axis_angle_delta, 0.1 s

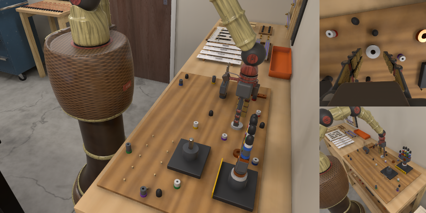R 707 63 63, 0 0 -100, -2 -100 0, 62. Base. Camera 783 -794 693, -37 72 -58, 89 46 0

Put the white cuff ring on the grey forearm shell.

position: 0.0 0.0 -1.7
base: 0.0 0.0 0.0
